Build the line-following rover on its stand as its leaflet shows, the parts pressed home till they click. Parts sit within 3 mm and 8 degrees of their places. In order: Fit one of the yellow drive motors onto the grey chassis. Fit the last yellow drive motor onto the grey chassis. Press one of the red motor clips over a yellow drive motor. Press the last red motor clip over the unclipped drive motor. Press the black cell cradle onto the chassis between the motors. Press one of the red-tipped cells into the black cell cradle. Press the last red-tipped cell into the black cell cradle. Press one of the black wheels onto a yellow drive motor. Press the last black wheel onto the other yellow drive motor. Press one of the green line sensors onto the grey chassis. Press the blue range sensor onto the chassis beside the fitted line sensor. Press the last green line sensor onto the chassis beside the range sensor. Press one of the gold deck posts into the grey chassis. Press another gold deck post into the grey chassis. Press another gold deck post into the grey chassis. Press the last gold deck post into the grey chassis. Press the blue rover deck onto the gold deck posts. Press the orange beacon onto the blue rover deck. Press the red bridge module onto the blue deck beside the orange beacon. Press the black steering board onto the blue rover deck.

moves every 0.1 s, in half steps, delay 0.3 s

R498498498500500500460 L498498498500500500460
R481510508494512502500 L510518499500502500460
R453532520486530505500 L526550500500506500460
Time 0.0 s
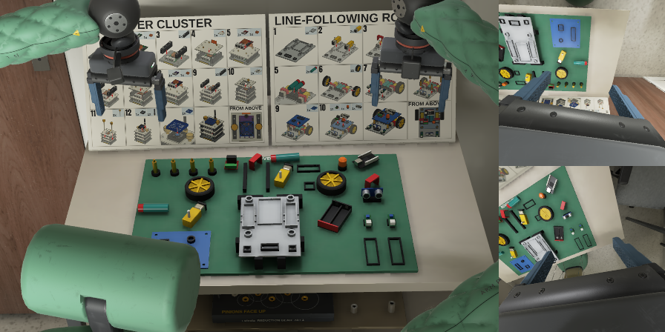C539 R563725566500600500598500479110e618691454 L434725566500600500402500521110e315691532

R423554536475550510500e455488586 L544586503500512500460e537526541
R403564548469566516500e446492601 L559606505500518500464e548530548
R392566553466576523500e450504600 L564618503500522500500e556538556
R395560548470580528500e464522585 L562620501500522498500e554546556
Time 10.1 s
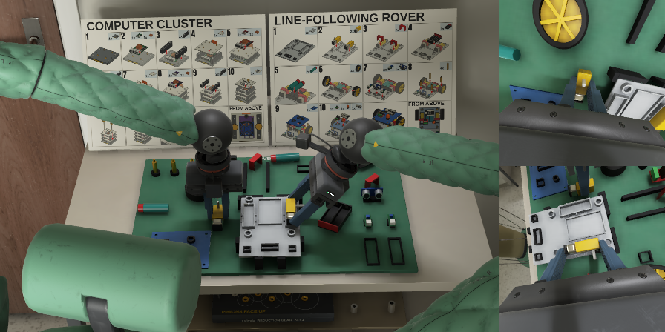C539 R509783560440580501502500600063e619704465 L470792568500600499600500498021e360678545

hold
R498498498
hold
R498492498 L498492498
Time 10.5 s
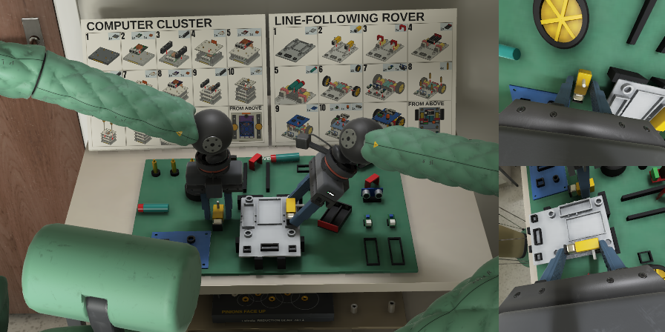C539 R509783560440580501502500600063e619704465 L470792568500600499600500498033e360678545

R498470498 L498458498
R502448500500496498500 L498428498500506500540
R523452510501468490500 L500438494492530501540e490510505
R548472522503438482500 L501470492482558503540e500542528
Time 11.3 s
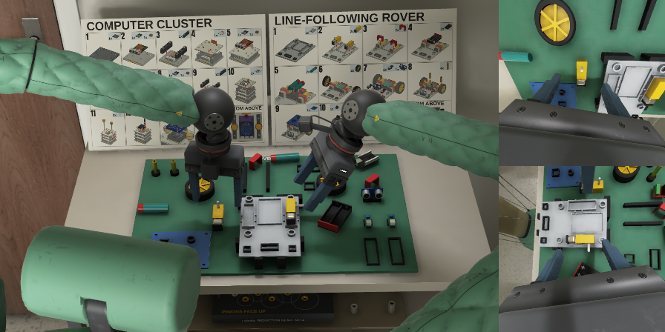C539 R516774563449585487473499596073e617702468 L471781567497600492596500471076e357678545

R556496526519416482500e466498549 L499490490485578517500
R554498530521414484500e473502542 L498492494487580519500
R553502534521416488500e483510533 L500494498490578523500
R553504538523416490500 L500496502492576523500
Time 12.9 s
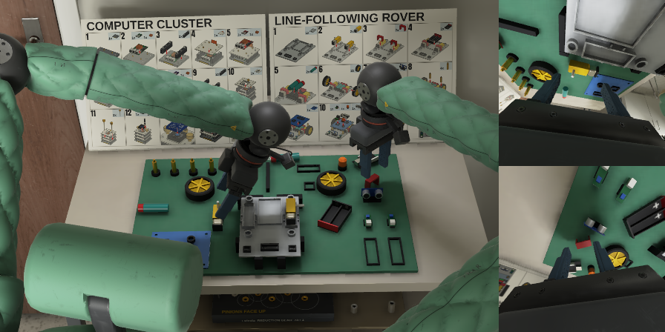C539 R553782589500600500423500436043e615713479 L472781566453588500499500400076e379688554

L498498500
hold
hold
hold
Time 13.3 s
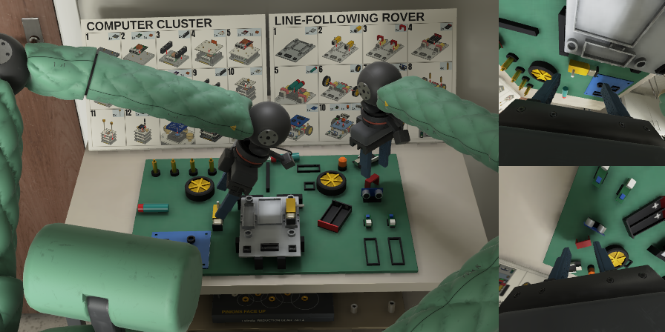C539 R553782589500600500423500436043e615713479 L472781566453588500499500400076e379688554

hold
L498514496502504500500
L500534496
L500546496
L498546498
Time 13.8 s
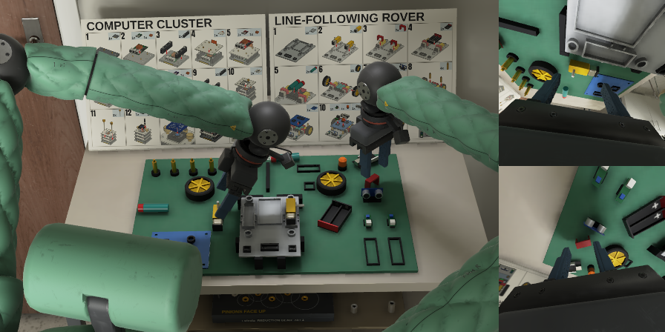C539 R553782589500600500423500436043e615713479 L472781566453588500499500400076e379688554

L496534498
L498514498
L498502498
hold
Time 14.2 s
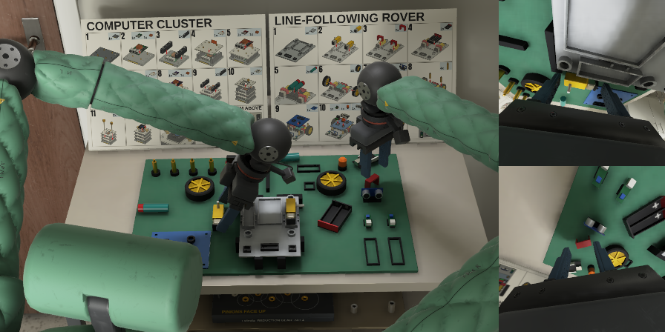C539 R553782589500600500423500436043e615713479 L472791566453588502498500400076e381692557

L498498498500502500460
L498498498500502500460
L498498498500500500460
L498498498500500500490
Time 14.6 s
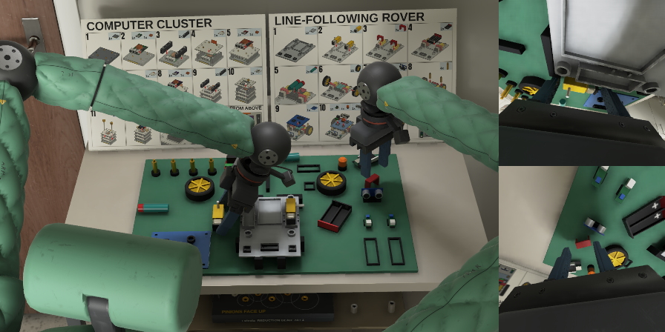C539 R553782589500600500423500436043e615713479 L472792566453588502497501400076e381693557

L498498498500500500490
L498498498500500498490
hold
L498498498500500500500
Le512504503
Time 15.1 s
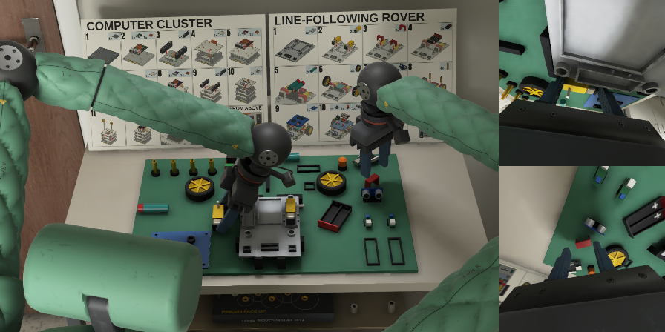C539 R553782589500600500423500436043e615713479 L472792566453588502497501400063e381693557

hold
hold
hold
L498470498
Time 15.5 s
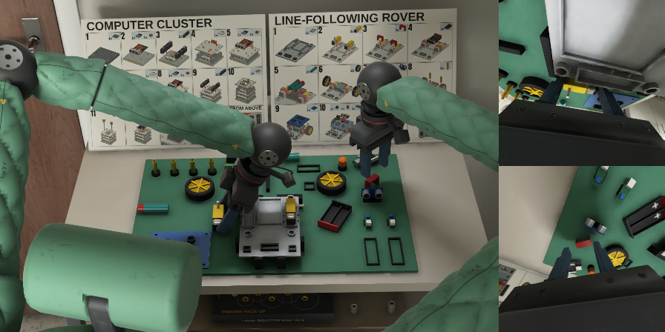C539 R553782589500600500423500436043e615713479 L472792566453588502497501400063e382693557

L500446498500500494500
L508446497500500468500
L514466495497498440500e390528503
L517480493496498424500
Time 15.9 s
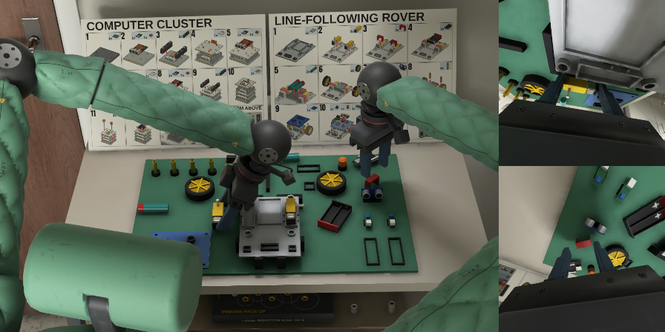C539 R553782589500600500423500436043e615713479 L472791566453588502497501400063e381692556

L521480492496500418500
L525478490496500418500
L529476490495500416500e369600496
L531476488495500416500e375606492
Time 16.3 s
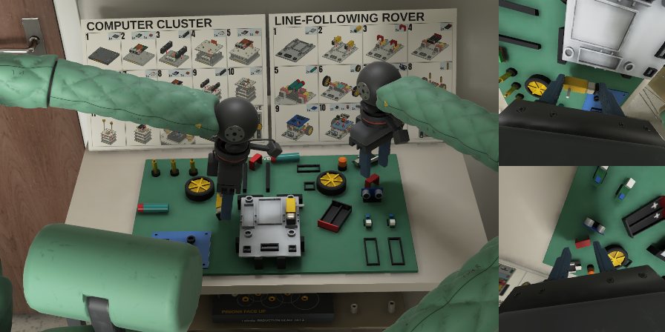C539 R553782589500600500423500436043e615713479 L476782565493600501498501400063e361694555

L529474486495500416500e389616489
L527478484495500416500e403626487
L525486482496500420500e419628488
L517500487497500436500e447612492
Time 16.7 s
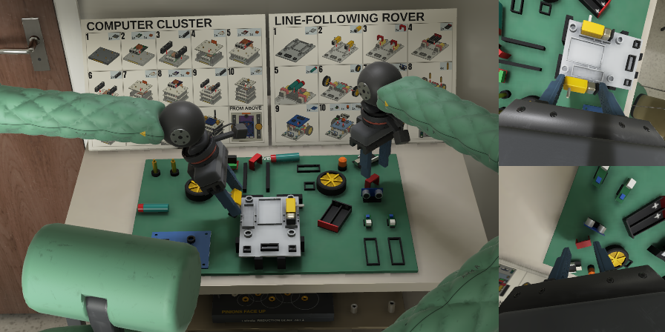C539 R553782589500600500423500436043e615713479 L482778563549587499498500400063e333712553

L509514491499500456500
L504514496500500476500
hold
hold
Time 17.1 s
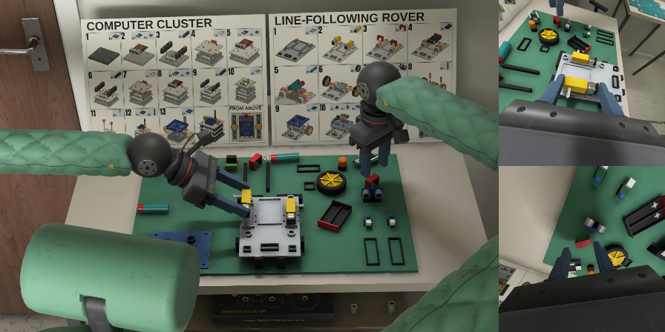C539 R553782589500600500423500436043e615713479 L486776561585553498498500400063e316734550

hold
hold
L500500498
L502500498
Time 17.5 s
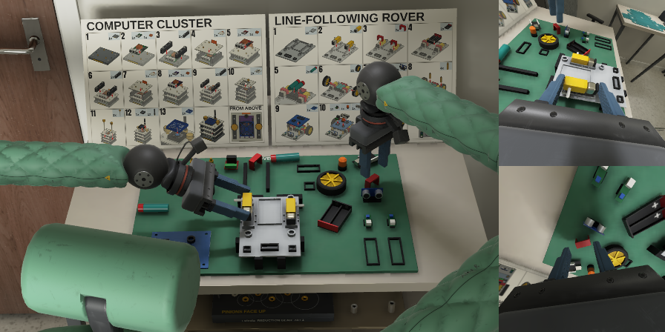C539 R553782589500600500423500436043e615713479 L487778561588547498498500400063e313740549

L502500496
L502498496
hold
hold
hold
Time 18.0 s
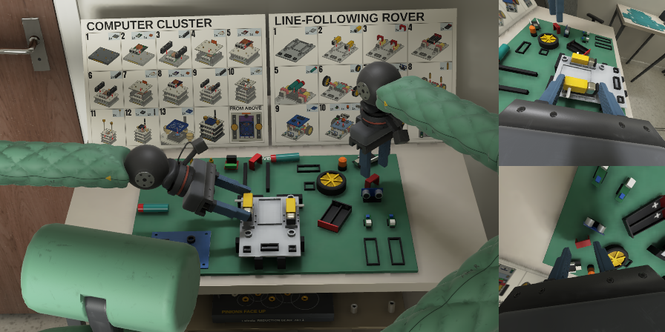C539 R553782589500600500423500436043e615713479 L487778561588547498498500400063e313740549

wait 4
L500502496
L500506496498500500500
L500510496
L500512498
L500512498
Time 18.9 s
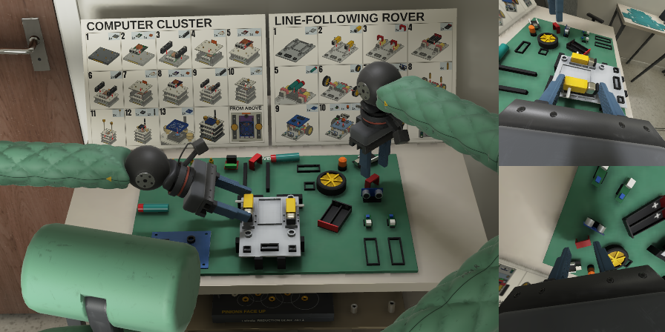C539 R553782589500600500423500436043e615713479 L487779560588547498498500400063e314740549

L500512496
L500506496
hold
hold
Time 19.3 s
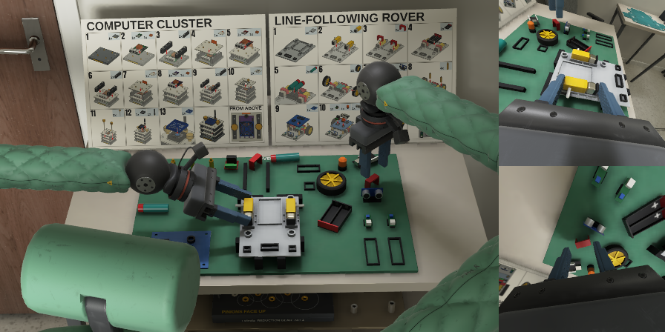C539 R553782589500600500423500436043e615713479 L487781560588547498498499400063e314742549

R496512498500496500500
R494526496500492500500
R496536496
R498534498 L500498496
R500526498
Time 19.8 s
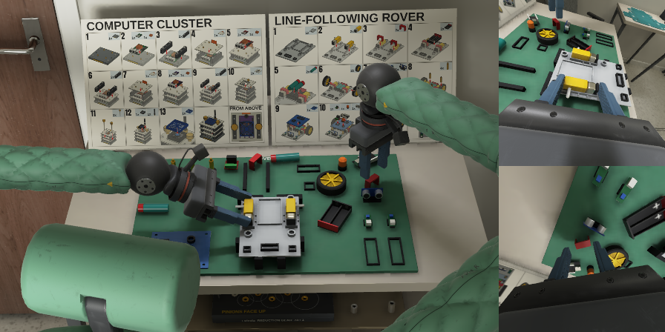C539 R553784589500600500424500435043e615713479 L487782560588547498498500400063e314742549

R500512498
hold
R498498498
R498496498500500500460 L500498496500500500510
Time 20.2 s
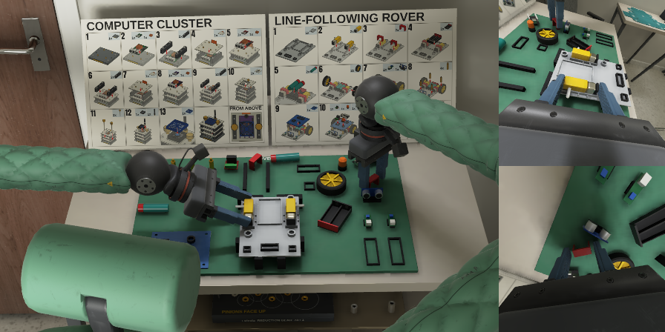C539 R552791589500600500425500433043e615717480 L487782560588547498498500400063e314742549

R498498498500500500460
R498498498500500500460
R498496498500500500469 L500498498
hold
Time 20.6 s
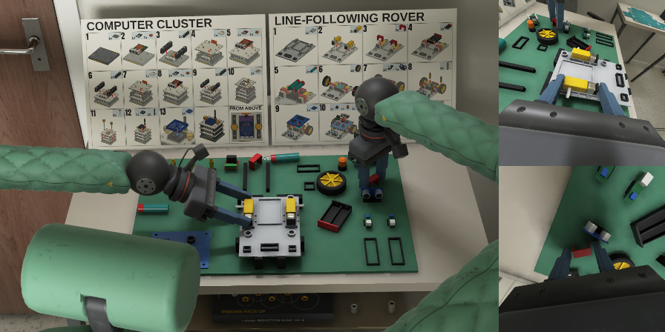C539 R552791589500600500425500433037e616717480 L487782560588547498498500400073e314742549

hold
hold
hold
R500498498
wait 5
L498496496
hold
hold
L500498498
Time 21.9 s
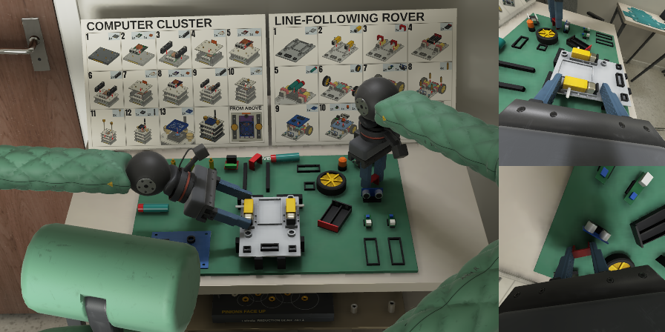C539 R552791589500600500425500433030e616717480 L487782560588547498498500400073e314742550

hold
R500482498 L500484498
R500458498e491486509 L500456496e504488500
R498428498e488474505 L504450520501506512500
R498402498e486466503 L506464558505520536500
R487396489500506500500e484464503 L511488585506530554500
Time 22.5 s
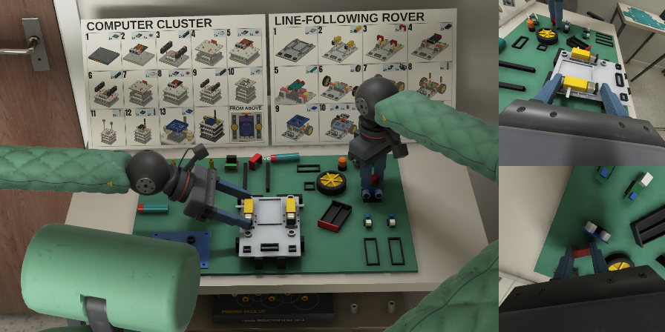C539 R552790589500600500425500433030e616717480 L487781560588547498498500400073e314742549

R462398475500520500500e482458501 L509496596511536561500
R434412455500532500500e480456500 L507502596515538565470
R411424439500540500500e478454500 L504502598521540567500
R398446430500546500500e476456504 L502506600527540566500
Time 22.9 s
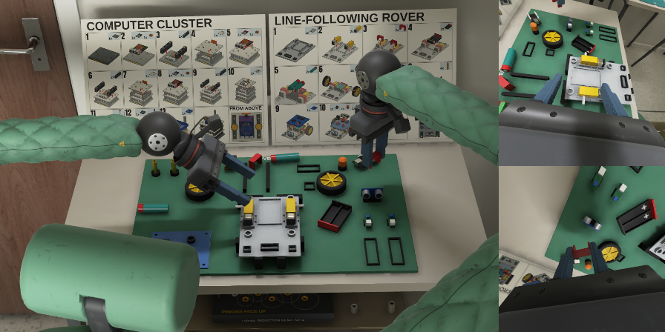C539 R552773588500600500424500435030e614709478 L488774571575565489486500401073e323735554

R390466426498548500500e475460510 L502510608533540564500
R390488426498548502500e473466516 L502520602534534556500
R390510428500548502500e471470518 L500532582529526542500
R401538435500544500500 L498530554520516527500
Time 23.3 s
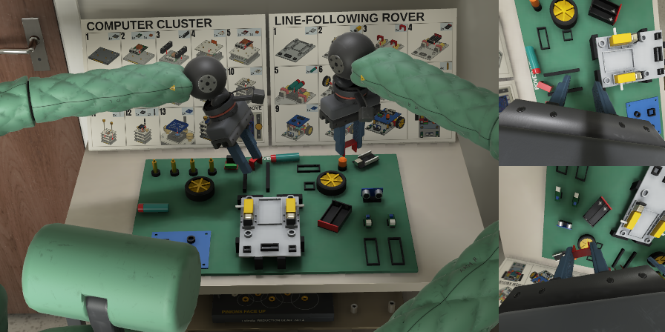C539 R535758577500600501409501458030e611699475 L489776592534593484458499409043e350722562

R420572450500536500500 L496518526511508513500
R452594470498526500500
R479596486498514502500e497534536 L498500500
R496572494
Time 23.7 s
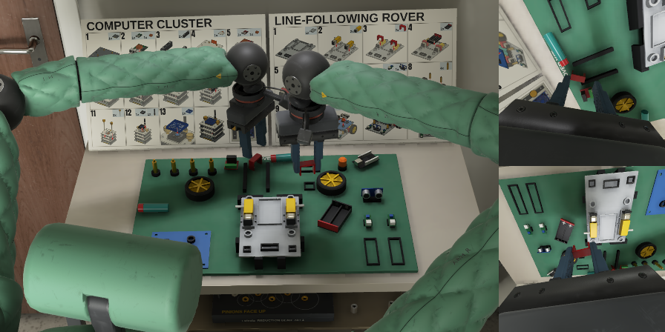C539 R514760562500600501400500490030e605691476 L490781608502600497441499419043e370714565

R500536498
hold
hold
hold
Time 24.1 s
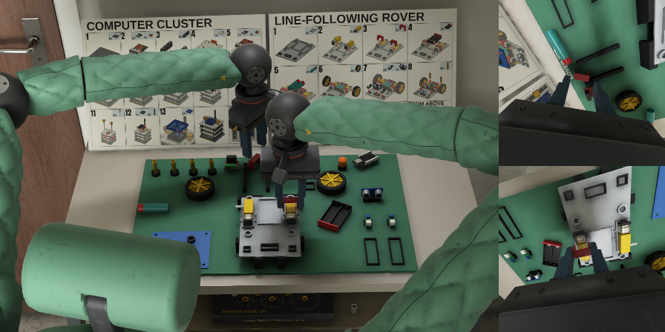C539 R508777558500600499400500503030e605695482 L490782610500600499440499420043e372714565

hold
hold
L498498500
hold
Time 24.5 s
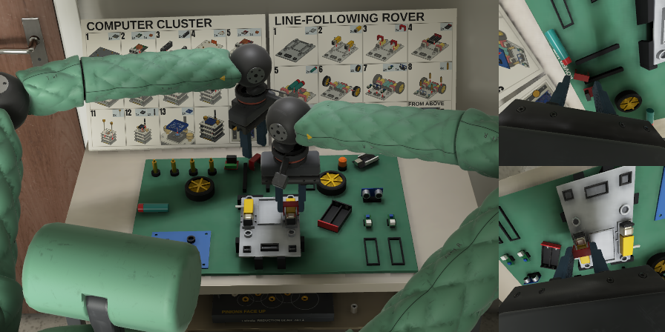C539 R508780558500600500400500502030e605696482 L490782609500600499440499420043e372714565

hold
hold
hold
R498498500
hold
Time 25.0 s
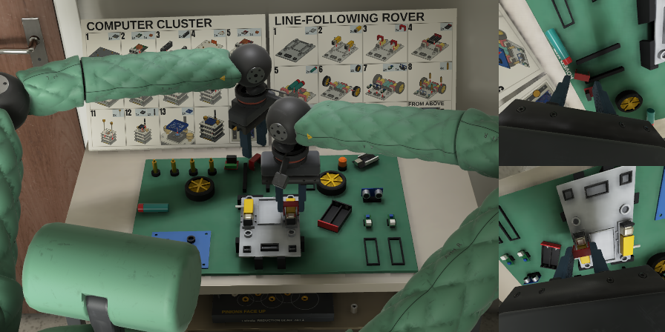C539 R508780558499600500400499502030e605696482 L490782610500600499440499420043e372714565

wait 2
R498500496502500498500
R498506496
R498510498
R498514498
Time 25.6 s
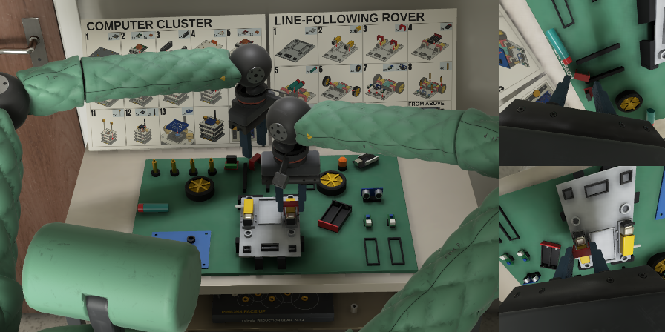C539 R508780558500600500400500502030e605696482 L490782610500600499440499420043e372714565

R498512498
R498508498
R498504498
hold
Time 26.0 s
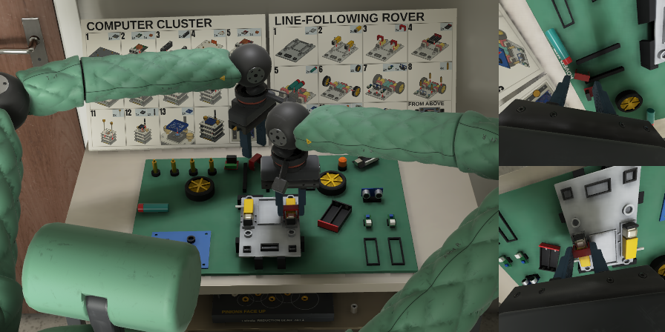C539 R508783558500600500400500502030e605697483 L490782610500600499440499420043e372714565

hold
R498508498
R498516498
R498524500
R498528500
R498528498
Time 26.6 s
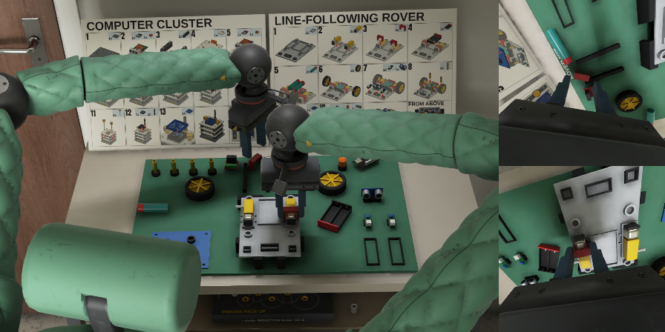C539 R508783558500600501400500502030e605697483 L490782610500600499440499420043e372714565

R498528498
hold
hold
R498512498 L498510498502500500500
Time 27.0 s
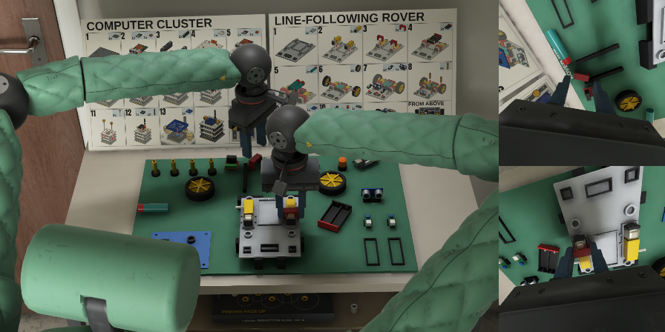C539 R508784558500600501400500502030e605698484 L490782610500600499440499420043e372714565

R498498498e494500506 L500524498502502500500
R498496498 L500532498
L498530498
R498498498 L498518496
L498508498
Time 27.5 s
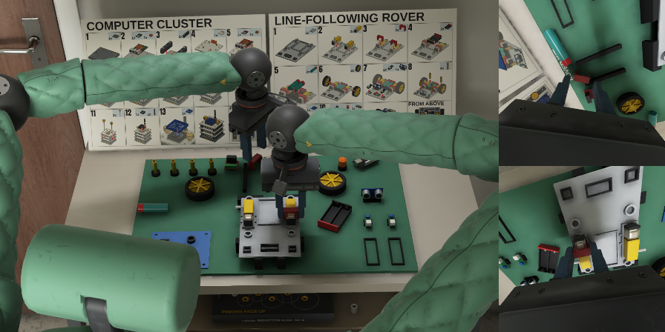C539 R508784558500600500400500502030e605698483 L490785610500600500440500420043e372716565

L498502498
hold
hold
R498498498500500500510 L498496498500500500460
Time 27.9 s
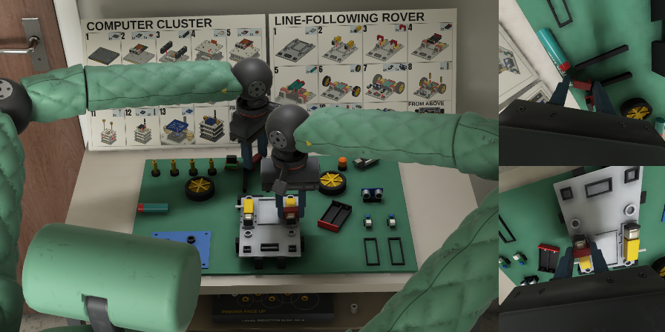C539 R508784558500600500400500502030e605697483 L490790610500600500440500420043e372718566

R498498498500500500509 L498496498500500500460
L498496498500500500461
hold
hold
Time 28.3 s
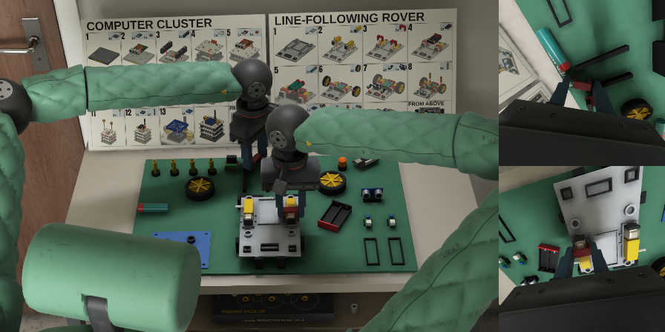C539 R508784558500600500400500502030e605697483 L490790610500600500440500420039e372718566

hold
hold
hold
hold
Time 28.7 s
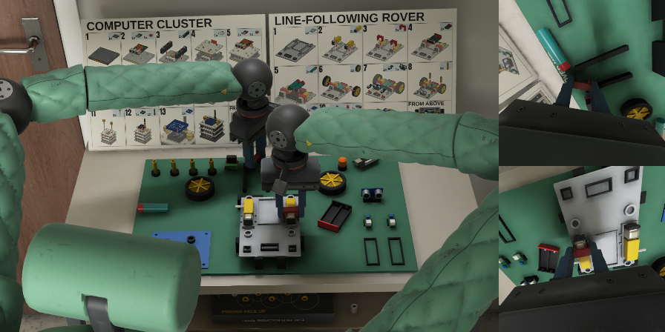C539 R508784558500600500400500502030e605697483 L490790610500600500440500420030e372718566

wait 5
R498470498
R504446500500496498500
R539444505502468500500
R573460510500438500540e539530465
R593476513500422500540e545542462
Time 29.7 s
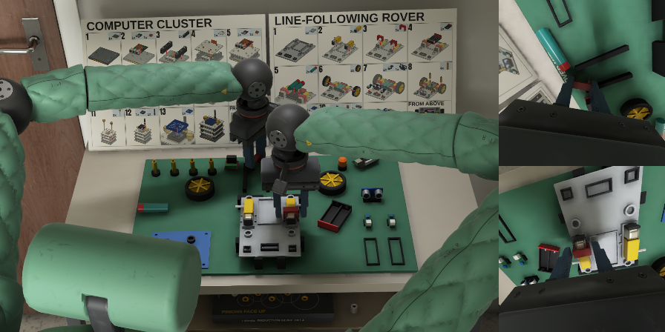C539 R508782558500600500400500502039e605697483 L490790610500600500440500420030e372718566

R589488513500418500540e538544471 L500492498
R589494513500416500521e538550473 L496458498
R585494511500418498500e532546475 L495424492500502500500
R579494510500430498500e526538478 L493416458500520500500
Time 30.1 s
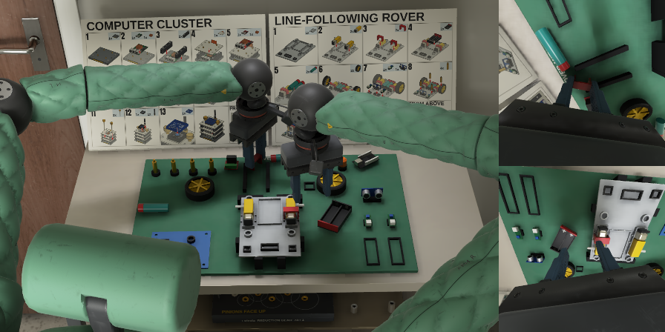C539 R521773560500600501406500466063e612700474 L490790610500600500440500420030e372718566

R569496509500446498500e521534484 L490434419500540500500
R540496505500468500500e510520495 L488448395500554500500
R512496501500488500500 L487464385500562500500
L486476377498568500500e478498496
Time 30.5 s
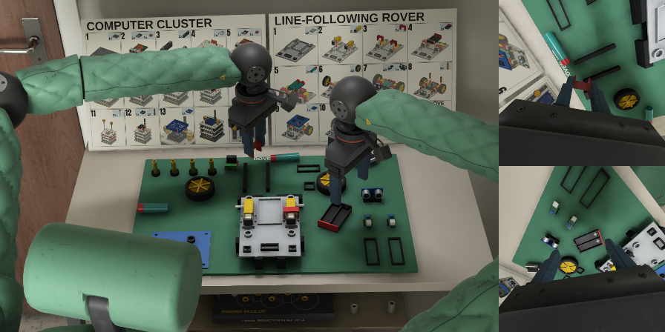C539 R539773564500600500439500420084e620708466 L490779606500600500435500424030e370712564

L486486377498568500500e482500497
L488500375498566500500e490508501
L489516381498560500500e496520506
L492538416498542500500e503532512
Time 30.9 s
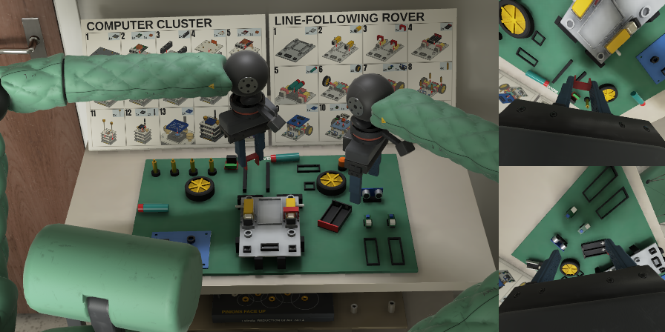C539 R545773564500600500452500413084e622710464 L488770583500600501409501458030e363708561

L494550454498524500500e507536513
L497538484498510500500
hold
hold
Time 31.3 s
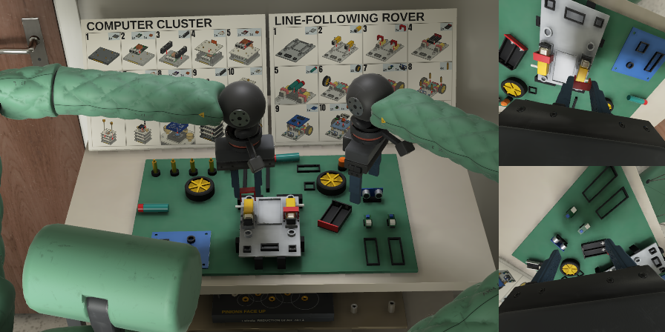C539 R545772564500600500451500413084e622710464 L486772562500600501400500495030e360710561

hold
L498498496
hold
L498500498
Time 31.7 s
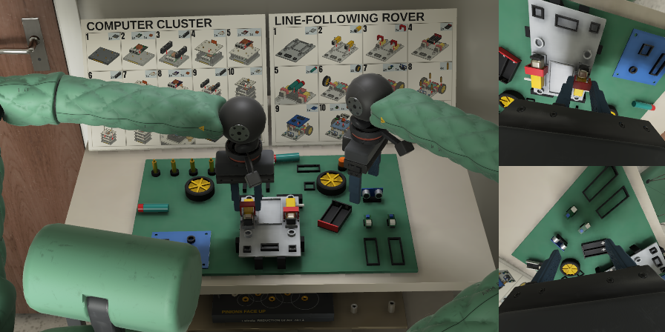C539 R545773565500600500451500413084e622710464 L486779559500600500400500502030e360712562

hold
hold
hold
hold
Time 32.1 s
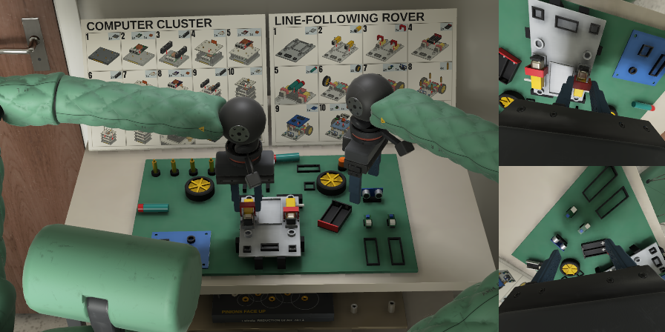C539 R545773564500600500451500413084e622710464 L486779559500600500400500502030e360712562

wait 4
L498500498
L498504498
L498510498
L500512500
L500512500
L498510498
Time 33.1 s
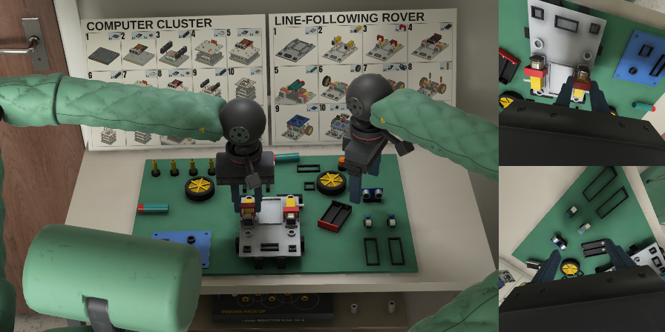C539 R545773564500600500451500413084e622710464 L486780559500600500400500502030e360713562

hold
hold
hold
L498506498
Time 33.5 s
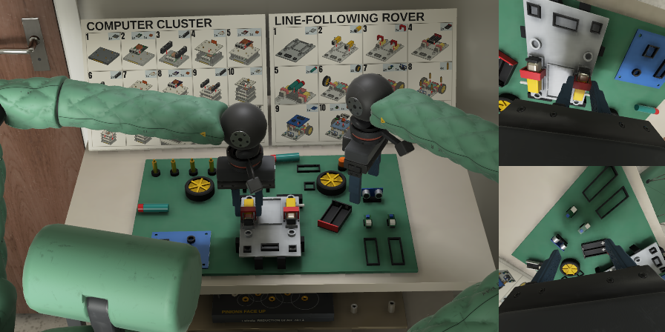C539 R545773564500600500451500413084e622710464 L486783559500600500400500502030e361714563

L498514498
L498522498
L498528498
hold
R498498500 L498526498
hold
